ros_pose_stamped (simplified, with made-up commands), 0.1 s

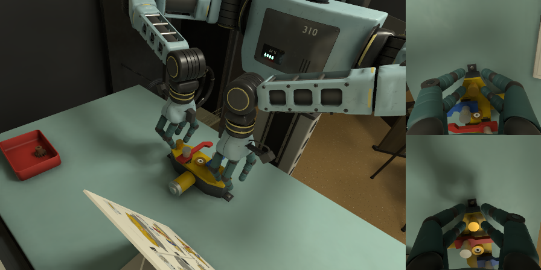R 395 -136 76, -1 -8 -100, -99 13 0, 26, tips 19 -21 131, 19 21 131, -19 22 131, -19 -22 131. L 401 56 76, 2 8 -100, 99 -13 1, 27, tips 19 21 131, 19 -22 131, -19 -21 131, -19 22 131. Base. Camera 796 229 524, -65 -45 -62, -64 76 12
right_pose: {position: {x: 0.3950, y: -0.1359, z: 0.0758}, orientation: {x: 0.658, y: -0.752, z: 0.026, w: 0.031}}
right_gripper: {position: 0.0258}
right_thumb: {thumb_x: 0.0186, thumb_y: -0.0210, thumb_z: 0.1308}
right_index: {index_x: 0.0186, index_y: 0.0210, index_z: 0.1311}
right_middle: {middle_x: -0.0186, middle_y: 0.0217, middle_z: 0.1309}
right_ring: {ring_x: -0.0186, ring_y: -0.0216, ring_z: 0.1309}
left_pose: {position: {x: 0.4015, y: 0.0560, z: 0.0757}, orientation: {x: -0.752, y: -0.658, z: -0.033, w: 0.025}}
left_gripper: {position: 0.0268}
left_thumb: {thumb_x: 0.0185, thumb_y: 0.0214, thumb_z: 0.1314}
left_index: {index_x: 0.0186, index_y: -0.0215, index_z: 0.1308}
left_middle: {middle_x: -0.0186, middle_y: -0.0210, middle_z: 0.1307}
left_ring: {ring_x: -0.0186, ring_y: 0.0217, ring_z: 0.1310}
base: {forward: 0.0000, left: 0.0000, turn_left: 0.000}

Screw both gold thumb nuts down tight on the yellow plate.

right_pose: {position: {x: 0.4044, y: -0.1346, z: 0.0753}, orientation: {x: 0.842, y: -0.538, z: 0.033, w: 0.023}}
right_gripper: {position: 0.0254}
right_thumb: {thumb_x: 0.0186, thumb_y: -0.0208, thumb_z: 0.1308}
right_index: {index_x: 0.0186, index_y: 0.0205, index_z: 0.1311}
right_middle: {middle_x: -0.0186, middle_y: 0.0216, middle_z: 0.1308}
right_ring: {ring_x: -0.0186, ring_y: -0.0223, ring_z: 0.1316}
left_pose: {position: {x: 0.3922, y: 0.0546, z: 0.0753}, orientation: {x: -0.538, y: -0.842, z: -0.022, w: 0.037}}
left_gripper: {position: 0.0265}
left_thumb: {thumb_x: 0.0185, thumb_y: 0.0213, thumb_z: 0.1314}
left_index: {index_x: 0.0186, index_y: -0.0210, index_z: 0.1308}
left_middle: {middle_x: -0.0186, middle_y: -0.0216, middle_z: 0.1307}
left_ring: {ring_x: -0.0186, ring_y: 0.0221, ring_z: 0.1310}
